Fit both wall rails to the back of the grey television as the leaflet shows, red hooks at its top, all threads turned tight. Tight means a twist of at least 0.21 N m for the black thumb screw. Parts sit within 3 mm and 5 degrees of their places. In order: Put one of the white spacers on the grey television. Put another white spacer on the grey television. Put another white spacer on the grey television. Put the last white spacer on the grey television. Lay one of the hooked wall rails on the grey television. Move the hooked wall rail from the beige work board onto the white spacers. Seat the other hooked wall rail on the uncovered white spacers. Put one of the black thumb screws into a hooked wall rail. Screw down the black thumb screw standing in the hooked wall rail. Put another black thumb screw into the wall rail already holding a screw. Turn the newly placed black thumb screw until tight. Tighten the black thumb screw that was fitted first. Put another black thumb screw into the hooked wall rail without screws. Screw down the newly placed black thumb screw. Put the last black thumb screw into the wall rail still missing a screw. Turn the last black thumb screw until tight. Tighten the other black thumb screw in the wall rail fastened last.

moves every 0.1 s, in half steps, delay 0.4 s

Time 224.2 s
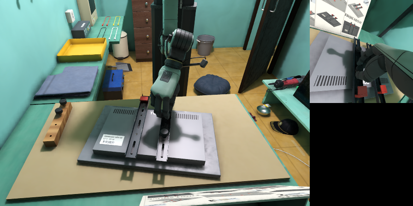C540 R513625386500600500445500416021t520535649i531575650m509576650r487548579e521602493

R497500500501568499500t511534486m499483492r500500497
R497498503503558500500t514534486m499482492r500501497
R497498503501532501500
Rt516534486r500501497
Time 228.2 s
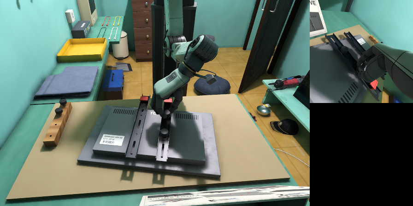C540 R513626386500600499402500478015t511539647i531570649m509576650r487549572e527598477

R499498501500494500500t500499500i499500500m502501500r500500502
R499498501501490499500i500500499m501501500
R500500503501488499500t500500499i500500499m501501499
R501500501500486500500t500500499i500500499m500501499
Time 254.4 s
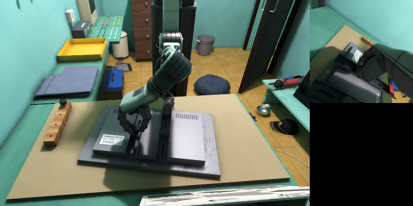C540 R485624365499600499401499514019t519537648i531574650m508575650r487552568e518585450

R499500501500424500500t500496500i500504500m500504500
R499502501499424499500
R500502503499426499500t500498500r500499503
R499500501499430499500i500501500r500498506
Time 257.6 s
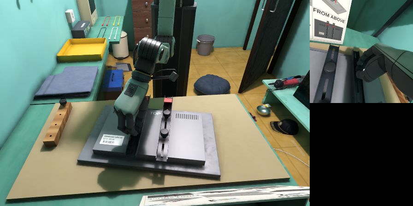C540 R484625365501600499436500423018t519537648i531575649m508573649r487552568e513596472

R501500496501582501500
R500500497501580501500
R500498497501554501500
R500498497501522501500
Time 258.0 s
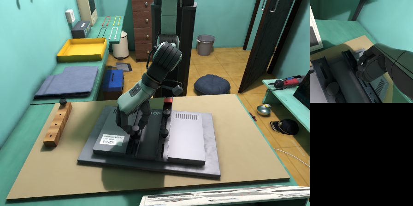C540 R485625365501600499405501470018t518537648i531575649m508574649r487552568e517592463

hold
hold
R500498500500494500500t502509498i499495499m500496499
R500498500500480500500t500502500i500499500m500499500
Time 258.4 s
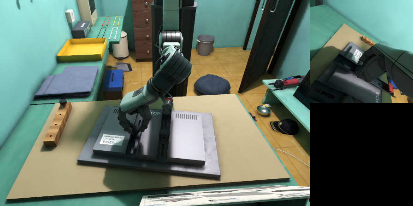C540 R485625365500600500401500516018t518537648i530575649m508574649r487552568e518584449

R500500500499454499500t500499500i500500499m500501500
R500500500499430499500i500501500
R500500500500422500500t500499500i500501500m500501500
R499500501500422500500i500501500
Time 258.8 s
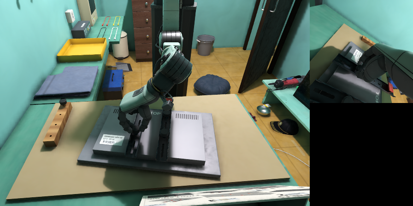C540 R485624365500600500401500513019t519537648i530575650m507574649r487552568e518584449

R499502501499424501500t499497500i500502500m500503500
R499502501497428500500
R499500501499430499500
R499500501500432500500t501499500i500501500m500502500r500498505
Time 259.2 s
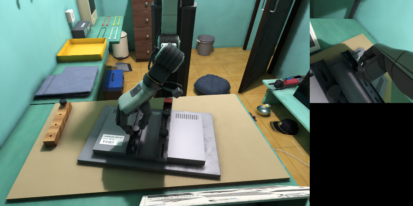C540 R485624365500600501407500462022t519535648i530577650m507576649r487552568e517591461

R500502500500432500500i500501500r500499506
R500502500500432497500i500502500r500499506
R499502501500432497500m501501500r500499506
R499502501499432499500r500498505
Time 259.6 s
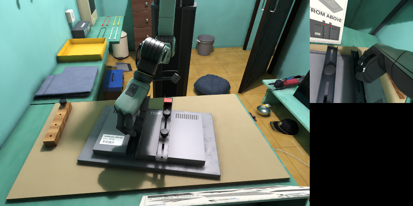C540 R484624365500600500441500419027t518532648i530579650m507579649r487552568e514596471

R499502501501432499500r500498504
R497500500501432499500t501500500
R499500499501430499500t501504500i500496500m500496500
R500500500501426499500
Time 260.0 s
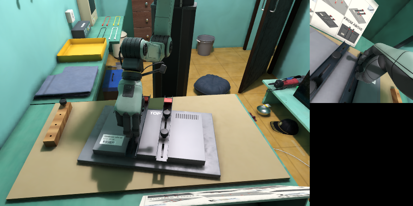C540 R484624365499600500490500401029t519532648i530581650m508580649r487550577e509596473

R500500500501430499500t500504500i500496500m500496500
R497500500501452499500t499500500i500501500m500501500
R500500500501478499500t500509498i500497499m500497499r500500499
R501500501501506499500t502519494i499492497m499492497r500500497
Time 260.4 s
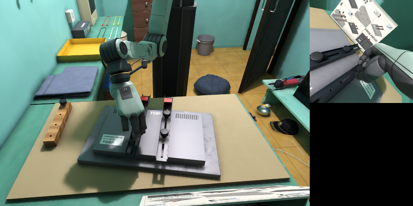C540 R484624365499600500542500409025t520534648i531579650m508578649r487548579e502593467

R501500501501532499500t503528490i498487496m499487495r500500496
R503500500500554500500m499490495r500500496
R503500500500570500500i498487497m500489496r500500497
R503500500500576500500m500490496r500500497
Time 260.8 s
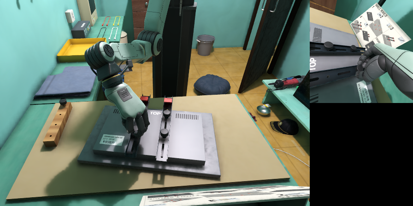C540 R484624365500600500566500425020t519536648i531576649m508575649r487548579e496587460

R503500500500572500500t504524492i499488496r500501497
R503500500500570500500t504521493i499490497m499492497r500501497
R501500499501570501500t504518494i498492497m499493497r500501497
R501500499501570501500t504516495i498494498m500494498r500501497
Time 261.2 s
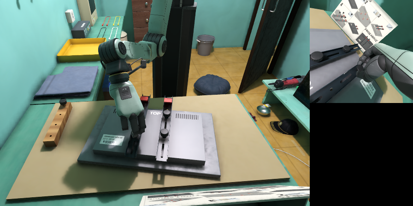C540 R484624365500600500529500404017t518538648i530575650m508574649r487548574e501592467

R501500499499570501500t503515496m500495498
R501500499499570501500t503514496r500501498
R501500499501572501500m500496498r500502499
R503500497501572501500
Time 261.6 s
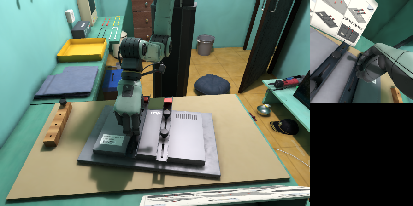C540 R484624365501600500477500403017t518538648i531575649m507574649r487549570e509596473

R503500497500574500500
R501500499500578500500t503516496
R500500497501580501500t504516495i499492498m500494498
R500500497501582501500
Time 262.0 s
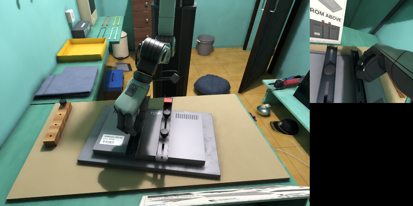C540 R484625365500600500430500428018t519538648i530575649m508574649r487551568e514596471

R500500497501582501500
R500500497501564501500t502509498i499496499m500497499
R500500497501524501500t500501500i500499500m500499500
R499500499500482500500t500499500i500501500m500501500
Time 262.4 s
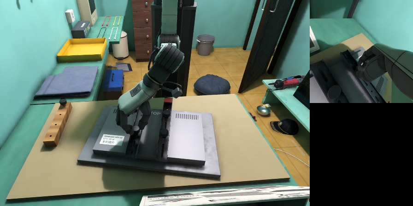C540 R485625365501600500402501478018t518538648i531575649m508574649r487552568e517591461

R500500500500446500500
R500500500500426500500t500499500i500501500m500501500
R499500501500422500500i500502500m500501500
R499500501497422500500t500498500i500503500m500503500
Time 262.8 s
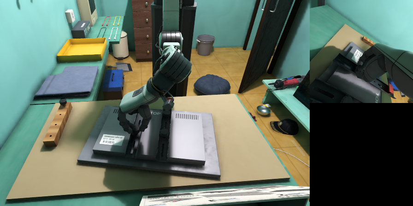C540 R485624365500600500401500510020t518536648i531576650m508575649r487552568e518584450

R499500501497424500500t500498500i500502500
R499500501500430500500m500501500
R500500500500432500500t501498500m500501500r500498504
R500502500499432499500i500501500r500499506
